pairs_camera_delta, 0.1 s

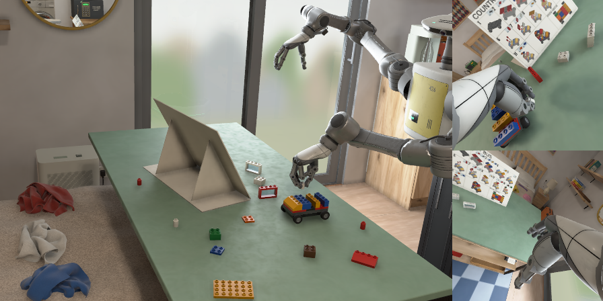R 282 -361 2233, -5 94 34, -97 3 -23, 104, tips 9 -10 133, 25 112 135, 7 113 135, -11 113 131. L 255 109 1727, -6 94 35, 98 -1 20, 6, tips 17 -39 134, 26 -59 135, 7 -62 135, -11 -46 60. Base. Camera 749, 6 -94 -34

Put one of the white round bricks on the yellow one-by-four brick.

R: position x=+0 y=+0 z=+0 rotation rx=+0.1 ry=+0.0 rz=+0.0 thumb thumb_x=+0 thumb_y=+0 thumb_z=+0 | L: position x=+6 y=-25 z=-24 rotation rx=-0.8 ry=+6.7 rz=+2.9 grip=-6 thumb thumb_x=+0 thumb_y=-14 thumb_z=-4 index index_x=-2 index_y=+7 index_z=-3 middle middle_x=-1 middle_y=+8 middle_z=-4 ring ring_x=+0 ring_y=+1 ring_z=+1 | base forward=+0 left=+0 turn_left=+0.0
